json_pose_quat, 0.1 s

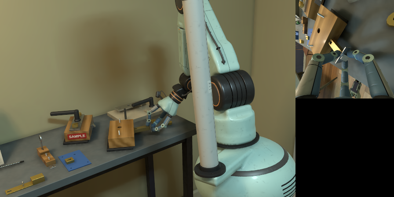R 370 -20 45, 41 54 -74, -44 -59 -68, 19, tips 0 -19 147, 14 8 146, -15 9 147. Base. Camera -555 888 654, 68 -65 -35, -71 -70 -6
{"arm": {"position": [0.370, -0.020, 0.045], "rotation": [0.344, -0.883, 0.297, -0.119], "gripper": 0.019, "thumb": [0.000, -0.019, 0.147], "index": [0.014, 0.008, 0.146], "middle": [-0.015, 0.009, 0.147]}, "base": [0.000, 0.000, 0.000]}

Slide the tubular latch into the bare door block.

{"arm": {"position": [0.371, -0.015, 0.042], "rotation": [0.361, -0.868, 0.312, -0.135], "gripper": 0.004, "thumb": [0.000, -0.007, 0.141], "index": [-0.002, -0.001, 0.137], "middle": [0.001, -0.002, 0.138]}}
